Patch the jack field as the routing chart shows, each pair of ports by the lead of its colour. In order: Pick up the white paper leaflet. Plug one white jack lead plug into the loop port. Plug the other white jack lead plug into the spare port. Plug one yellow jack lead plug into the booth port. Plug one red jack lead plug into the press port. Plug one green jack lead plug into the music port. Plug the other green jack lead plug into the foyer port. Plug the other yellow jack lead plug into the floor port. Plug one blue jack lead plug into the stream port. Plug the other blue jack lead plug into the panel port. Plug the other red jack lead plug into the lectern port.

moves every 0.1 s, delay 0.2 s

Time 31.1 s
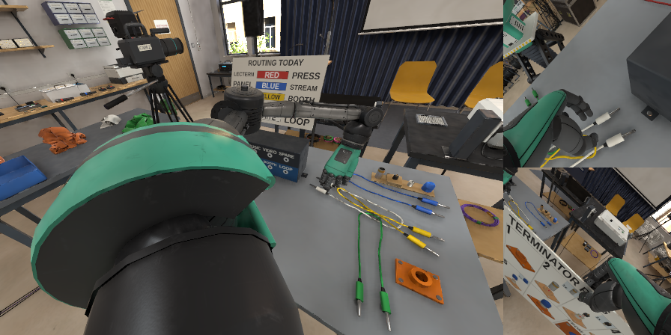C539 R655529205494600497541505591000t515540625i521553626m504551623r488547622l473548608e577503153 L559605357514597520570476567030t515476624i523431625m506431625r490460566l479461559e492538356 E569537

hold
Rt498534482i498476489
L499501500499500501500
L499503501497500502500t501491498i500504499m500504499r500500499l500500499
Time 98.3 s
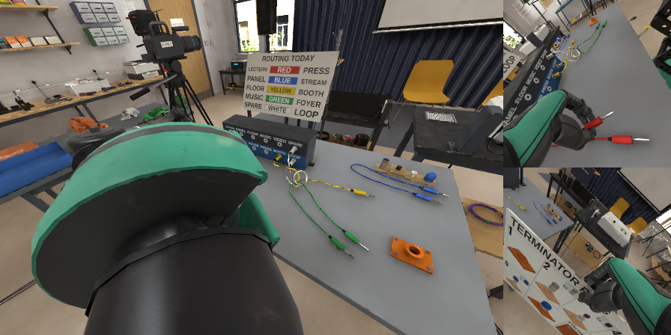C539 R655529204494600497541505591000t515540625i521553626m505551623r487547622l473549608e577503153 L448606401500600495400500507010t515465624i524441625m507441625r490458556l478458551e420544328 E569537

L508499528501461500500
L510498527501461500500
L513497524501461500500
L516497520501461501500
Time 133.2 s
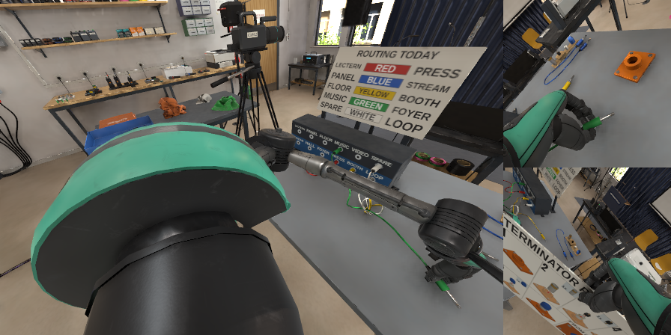C539 R655529204494600497541505591000t516540625i522552626m505551623r488549621l473549608e577503153 L592608287490599493403489479009t515466624i524442626m506442625r491459558l479460553e512560346 E569537

L486456532496481512500r499499499l500499499
L478469548497476507500
L472483558499472503500
L470493563500469501500t503480493r500499499l500499499
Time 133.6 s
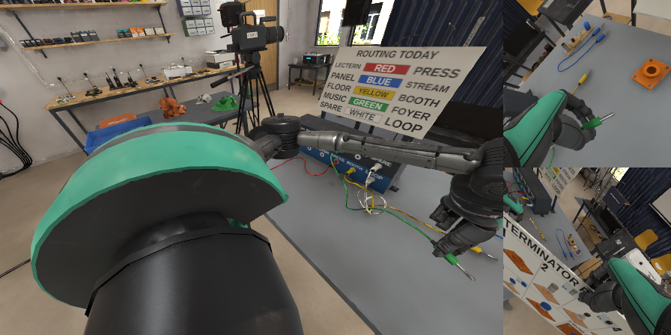C539 R655529204493600497541505591000t516540625i522552626m505551623r488549621l473549608e577503153 L587591298477596483414472457009t515466624i524442626m506442625r490458557l478459552e510552349 E569537

L469497563500467500500
L470499563500465500500e455488512
L469499562501464501500e457486509
L469499562501464501500
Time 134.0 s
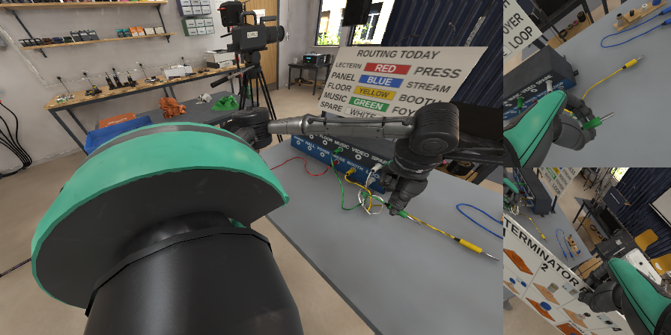C539 R655529204494600497541505591000t516540625i522552626m505551623r488549621l473549608e577503153 L576589322487596473442471424009t515466624i524442626m506442625r490457556l478458551e492548356 E569537

L469500561500464500500
L469500562500464500500
L470499561500465501500
L470499560501466501500
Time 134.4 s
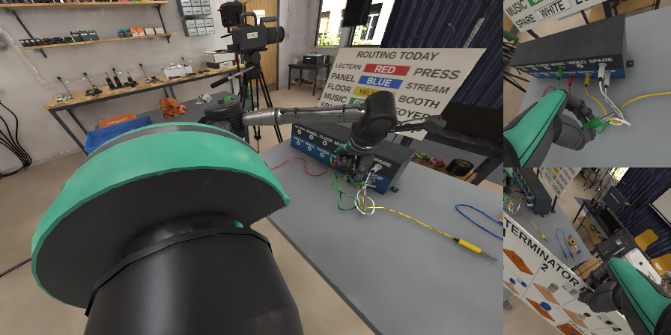C539 R655529204494600497541505591000t516540625i522552626m505551623r488549621l473549608e577503153 L565589347502595470486470405009t515466624i524442626m506442625r490457556l478458551e476544357 E569537

L470501560501468500500
L470503559503471501500
L472506556504474502500
L477516546508479504500
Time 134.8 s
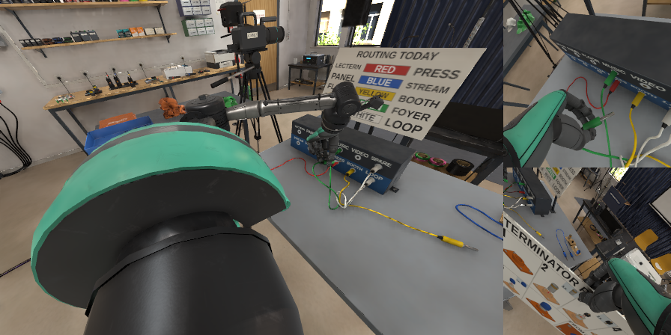C539 R655529204494600497541505591000t516540625i522552626m505551623r488549621l473549608e577503153 L553590372514596474529471409009t515466624i524442626m506442625r490457556l478458551e468541357 E569537

L484525534511483506500
L494532518513488507500
L502533506513492507500
L506529501511496507500
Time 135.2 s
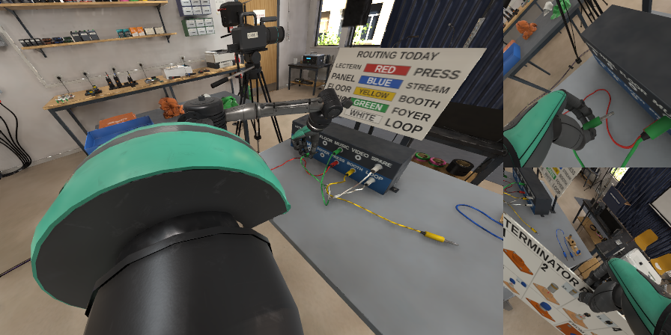C539 R655529205494600497541505591000t516540625i522552626m505551623r488549621l473549608e577503153 L547599388512599490553485417009t515466624i524442626m506442625r490457556l478458551e470543357 E569537

L506522501509498506500e518511500
L503512501505499504500e511505500
Le504501500
L499500500501500500500
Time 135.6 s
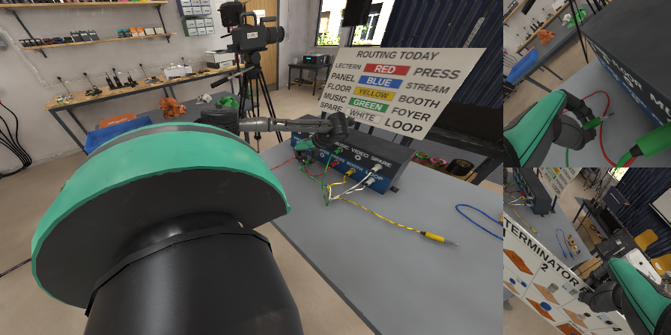C539 R655529204494600497541505591000t516540625i522552626m505551623r488549621l473549608e577503153 L548608389505600502558499418009t515466624i524442626m506442625r490457556l478458551e476548357 E569537

hold
hold
L503499502
L508499505500499500500
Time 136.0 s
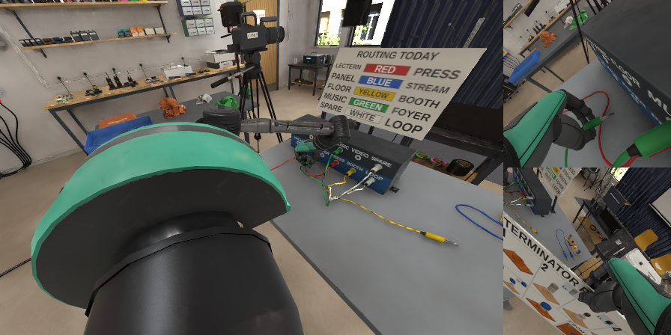C539 R655529205494600497541505591000t516540625i522552626m505551623r488549621l473549608e577503153 L548608389505600503558500418009t515466624i524442626m506442625r490457556l478458551e477548357 E569537

L512499509500498500500
L515500511500498500500
L515500511
L513500509500499500500
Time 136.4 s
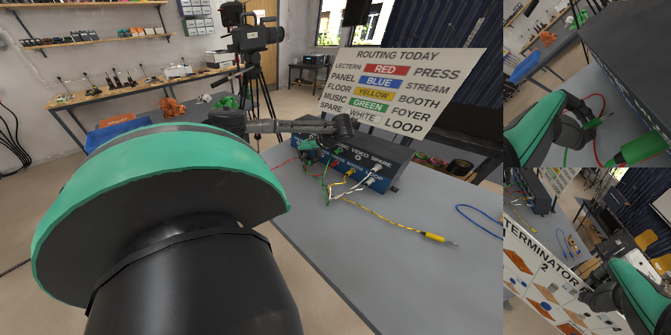C539 R655529205494600497541505591000t516540625i522552626m505551623r488549621l473549608e577503153 L553608392504600503560500420009t515466624i524442626m506442625r490457556l478458551e482550356 E569537

L509499507t502480493i498512496
L507499506
L506499505
L506499504
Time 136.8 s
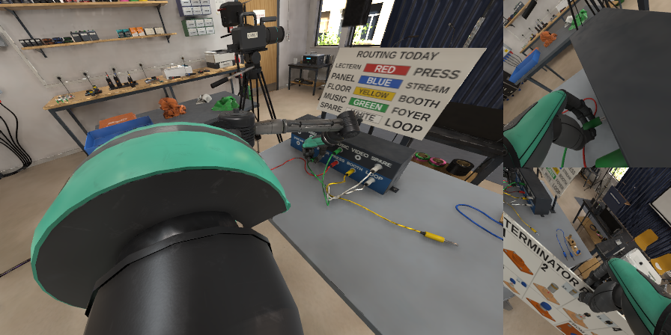C539 R655529205494600497541505591000t516540625i522552626m505551623r488549621l473549608e577503153 L557608395504600503560500420009t515466624i524442626m506442625r490457556l478458551e487551356 E569537

L504499503
hold
hold
hold
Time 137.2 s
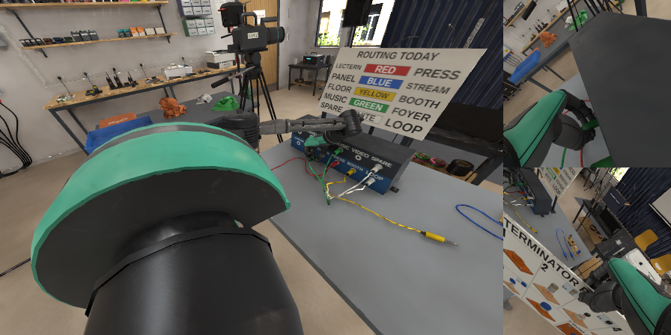C539 R656529205494600497541505591000t516540625i522552626m505551623r488549621l473549608e577503153 L558608396504600503561500420009t513466624i524442626m506442625r490457556l478458551e489552356 E569537

L499501498
L495500496
L495499496
L497497499
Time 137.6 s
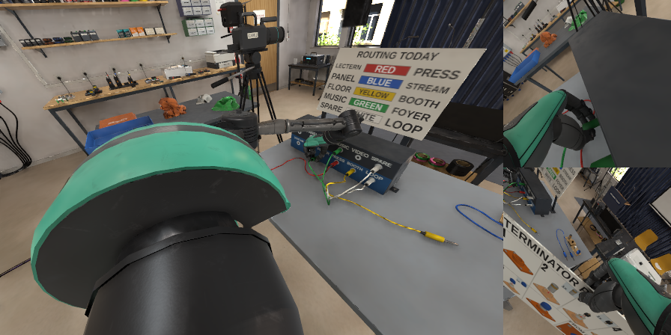C539 R655529205494600497541505591000t516540625i522552626m505551623r488549621l473549608e577503153 L557608395504600503560500420009t514466624i524442626m506442625r490457556l478458551e487551356 E569537

L499497499t504480493i497512495
hold
hold
hold
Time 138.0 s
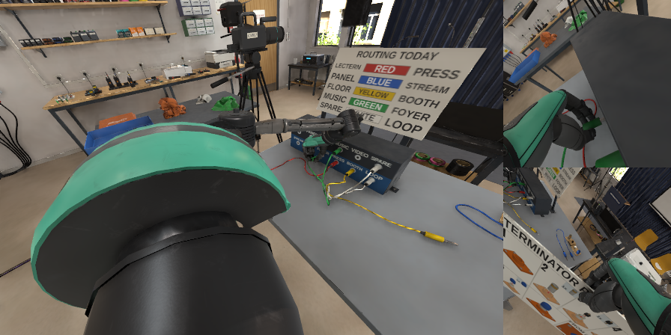C539 R655529205494600497541505591000t516540625i522552626m505551623r488549621l473549608e577503153 L557607395504600503560500420009t514466624i524442626m506442625r490457556l478458551e486551356 E569537

hold
hold
hold
hold
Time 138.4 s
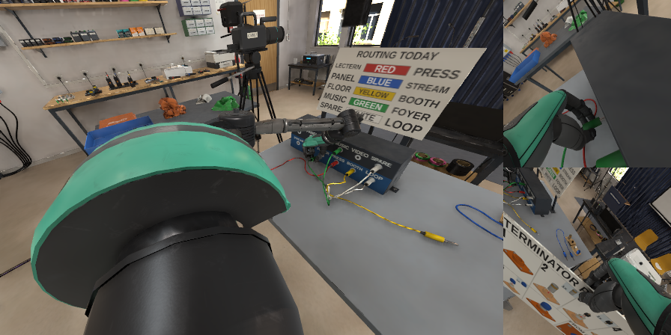C539 R655529205494600497541505591000t516540625i522552626m505551623r488549621l473549608e577503153 L557608395504600503560500420009t514466624i524442626m506442625r490457556l478458551e486551356 E569537

hold
hold
L501500501
Ri497476488r501497499 L503499502
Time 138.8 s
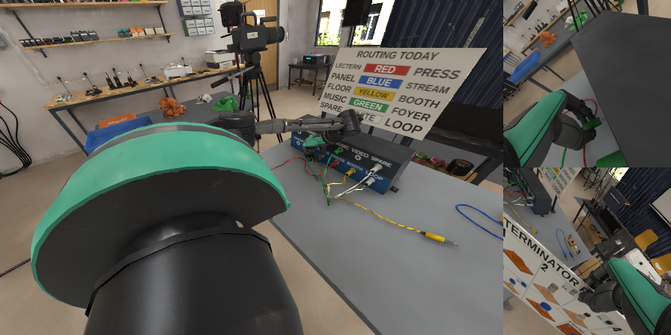C539 R655529205494600497541505591000t516540625i522552626m505551623r488549621l473549608e577503153 L557608395504600503560500420009t514466624i524442626m506442625r490457556l478458551e486551356 E569537

L504499503
L504499503
L504500503
L503500503
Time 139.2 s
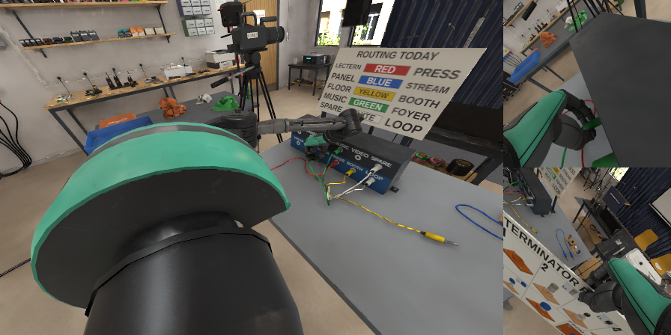C539 R655529205494600497541505591000t516540625i521553626m505551623r488549622l473549608e577503153 L558607396504600503560500420009t514466624i524442626m506443625r490457556l478458551e488551356 E569537

hold
hold
hold
L501500501
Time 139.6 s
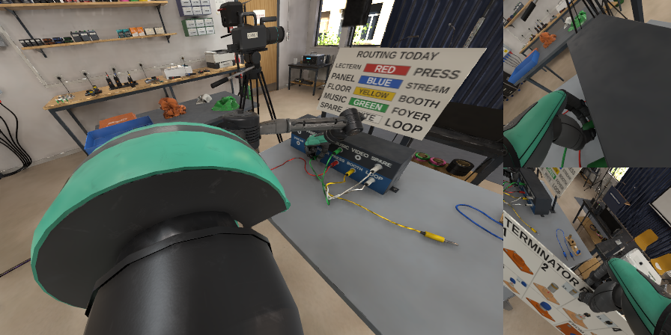C539 R655529205494600497541505591000t516540625i521553626m505551623r488549622l473549608e577503153 L559608396504600503560500420009t514466624i524442626m506443625r490457556l478458551e489552355 E569537

L504501502500499500500
L505501503
L506501504500499499500t506480493
L508500505500499499500
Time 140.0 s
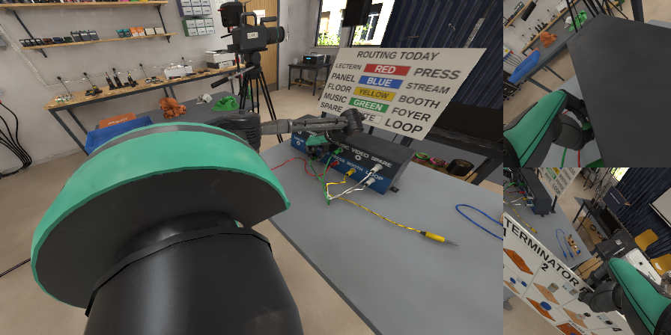C539 R656529205494600497541505591000t516540625i521553626m505551623r488549622l473549608e577503153 L560608397504600503561500421009t513466624i524442626m506442625r490457556l478458551e491552355 E569537

L509500505
hold
hold
hold
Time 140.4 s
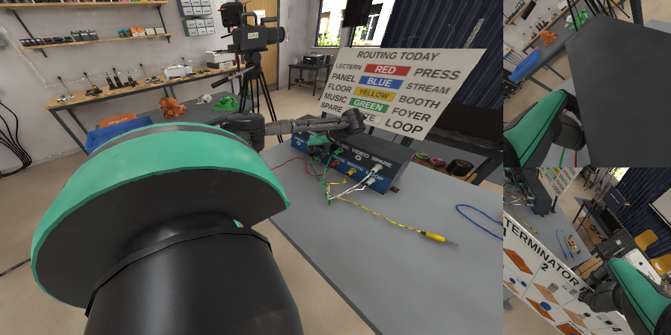C539 R655529205494600497541505591000t516540625i521553626m505551623r488549622l473549608e577503153 L562608398504600503562500422009t514466624i524443625m506442625r490457556l478458551e493553355 E569537

hold
L500498499t505482494i498510496m500508496
L498499498t502492498i499504499m500503499
L495499495500499500500t499500500i500501500m500499500
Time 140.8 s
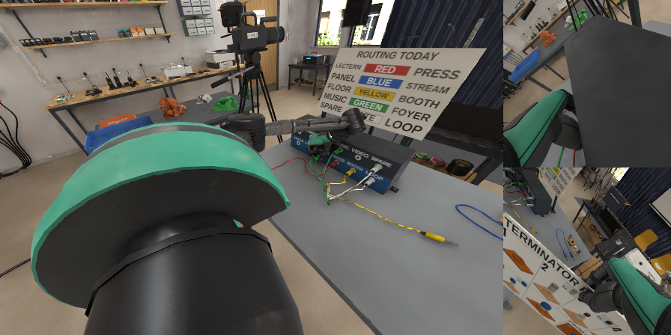C539 R655529205494600497541505591000t516540625i521553626m505551623r488549622l473549608e577503153 L562608398504600503562500421009t515467624i524443625m506442625r490457556l478458551e493553355 E569537

L490499493500498500500t499501500i500499500e491495503
L486499490500497500500t499502499i500499499m500499499
L485499490500497500500t499502499i500498499m500498499
L488500492t500504500i500495500m500495500
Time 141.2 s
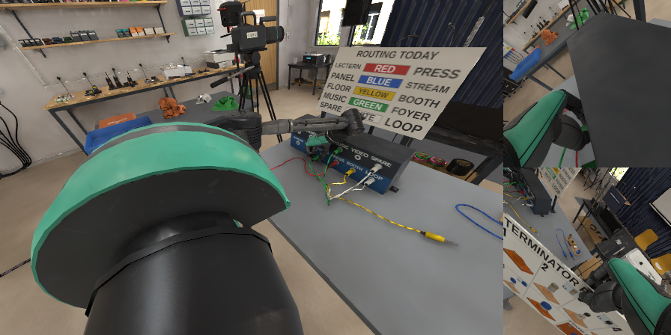C539 R655529204493600497541505591000t516540625i521553626m505551623r488549622l473549608e577503153 L558608396504600503564500423014t514469625i524441626m506441625r490457556l478458551e489551356 E569537

L492500496500499500500t500503500i500494500m500494500r500502503l500500503
L497500498500499500500m500496500r500502506l501502505
L499500499t501500500r500501504l501503506
Lr500500502l500501503
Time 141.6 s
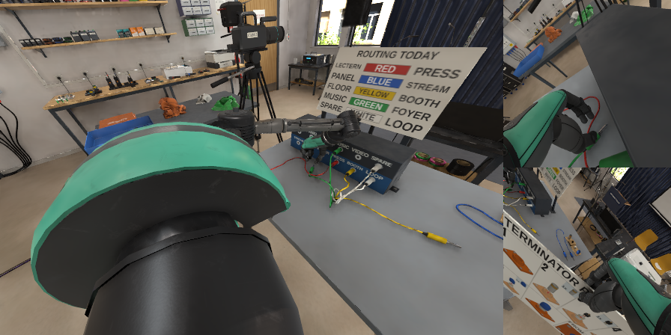C539 R655529204494600497541505591000t516540625i521553626m505551623r488549622l473549608e577503153 L555608393505600504565500424022t514472624i524435625m506435625r490459559l478459554e486550356 E569537

Lr500500502l500500502
Ll500500502
L499499498500498500500t500504500i500496500m500496500r500500502
L498497494500495500500r500500502
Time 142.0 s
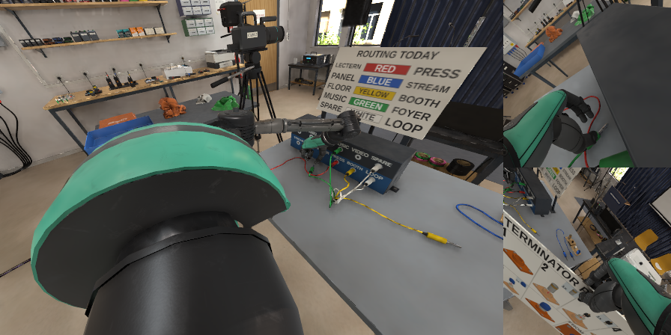C539 R655529204494600497541505591000t516540625i521553626m505551623r488549622l473549608e577503153 L555608393504600504566500425022t515472624i524434625m506435625r490459563l478460558e486550356 E569537

L497495490500492500500r500500502l501500501
L495494488500490500500r500500502
L495494487500489500500l501501501
L495494487499489500500
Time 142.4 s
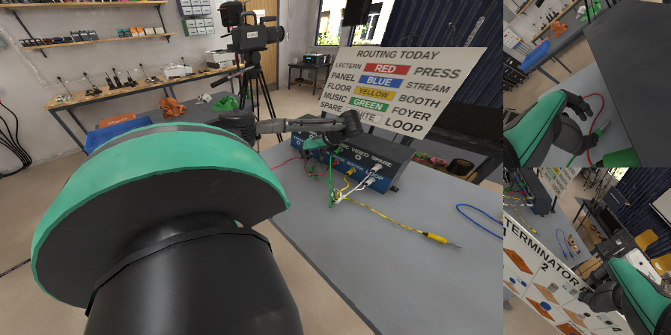C539 R655529204494600497541505591000t516540625i521553626m505551623r488549622l473549608e577503153 L554607390504600504573500431030t515476624i524431625m506431625r490459565l479460559e486551356 E569537

L496495487499490500500
L496495488500490500500e504494501
L496495490500491500500e503492501
L496495493500493500500e502492501
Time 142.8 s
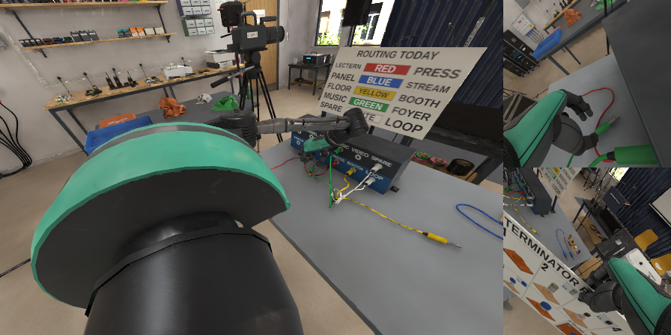C539 R655529204494600497541505591000t516540625i521553626m505551623r488549622l473549608e577503153 L552605385504600504582499443030t515476624i524431625m506431625r490459565l479461560e487550356 E569537

L497498495499496500500e501494501
hold
hold
L500499500500500500500
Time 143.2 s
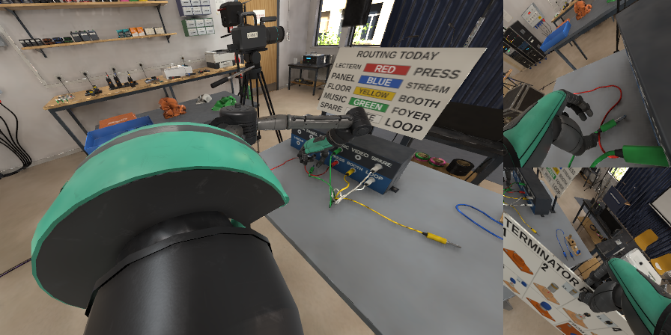C539 R655529204494600497541505591000t516540625i521553626m505551623r488549622l473549608e577503153 L551604383503600504586499448030t515476624i524431625m506431625r490459565l479461560e488547356 E569537

hold
L500500500t500502500i500498500m500498500
L501505504498499501500
L501511509497499502500
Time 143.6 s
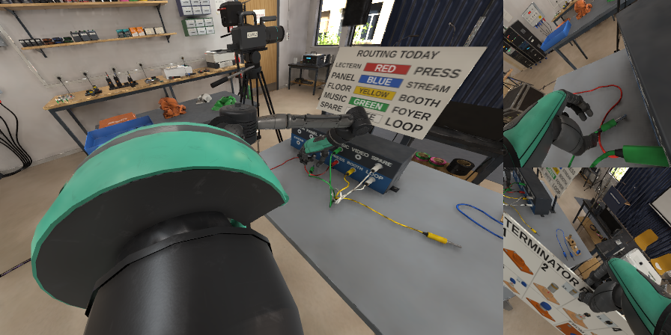C539 R655528204494600497541505591000t516540625i521553626m505551623r488549622l473549608e577503153 L551603382503600504586499449031t515476624i524430625m506430625r490459565l479461560e488547356 E569537

L502515510496499503500
L501516509497499502500
L501515505498499501500
L499513502
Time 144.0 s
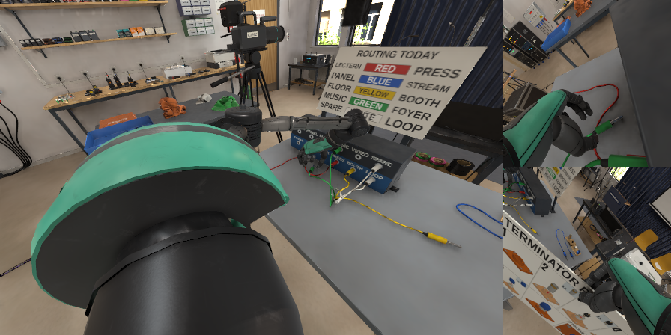C539 R655529204494600497541505591000t516540625i521553626m505551623r488549622l473549608e577503153 L552609386500600499587500450034t515478624i524429625m506429625r490459566l479461560e491549355 E569537

L499510500
L499508500
L500506500
L500506500
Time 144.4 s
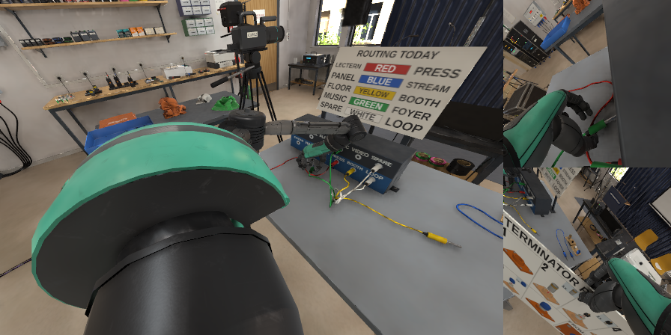C539 R655529204494600497541505591000t516540625i521553626m505551623r488549622l473549608e577503153 L552614386500600498587499450034t515478624i524429625m506429625r490459566l479461560e493551355 E569537

L499505500
L499505500
hold
hold
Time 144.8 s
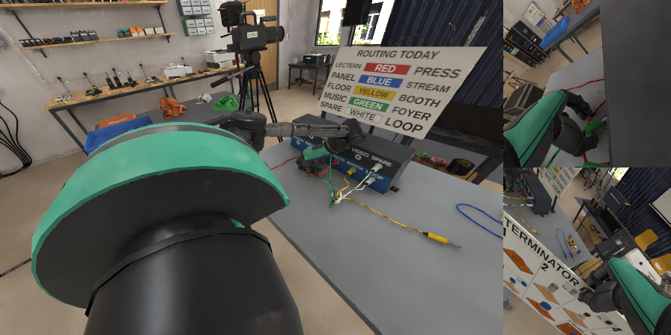C539 R655529204494600497541505591000t516540625i521553626m505551623r488549622l473549608e577503153 L552616386500600498587500450034t515478624i524429625m506429625r490459566l479461560e493552355 E569537

hold
L501500500t500495500i500504500m500505500
hold
L502500500t500495500i500504500m500505500
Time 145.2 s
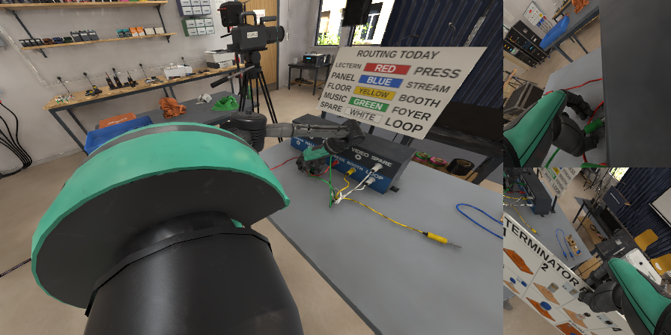C539 R655529204494600497541505591000t516540625i521553626m505551623r488549622l473549608e577503153 L552616386500600499587500450032t515477624i524429625m506430625r490459566l479461560e493552355 E569537

Lt500496500i500504500m500505500
Lt500496500i500504500m500505500
Lt500496500i500505500m500505500
Lt500496500i500505500m500505500
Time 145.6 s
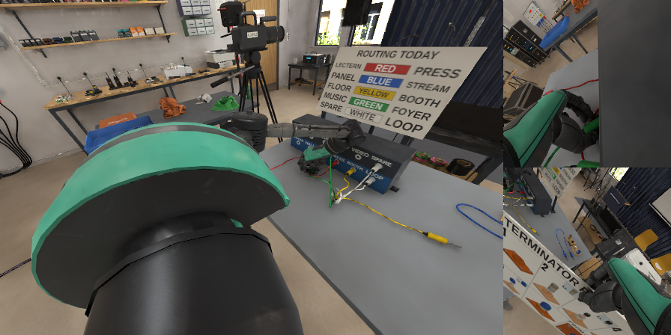C539 R655529204494600497541505591000t516540625i521553626m505551623r488549622l473549608e577503153 L552616386500600499587500450020t515471624i524434625m506437625r490459566l479461560e494552355 E569537

Lt500496500i500505500m500505500
Lt500496500i500505500m500505500
L500500500t500501500i500506500m501500500
Li500506500
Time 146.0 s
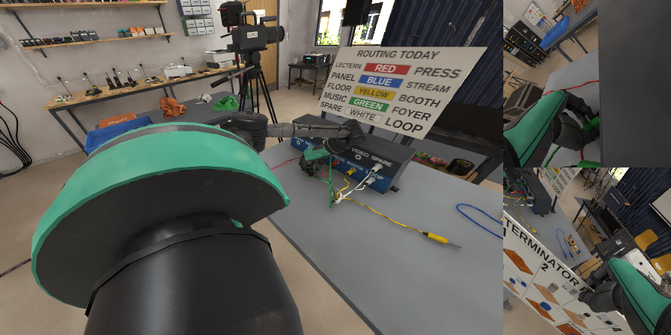C539 R655529204494600497541505591000t516540625i521553626m505551623r488549622l473549608e577503153 L552616386500600499587500450013t515468625i524439626m506441626r490459566l479461560e494552355 E569537

Lt500497499i499502499m500502499
Lt501488497i498504498m499506498r500500499l500500499
Lt502481494i498508496m499509496r500500497l500500497
Lt502478492i498510496m499511495
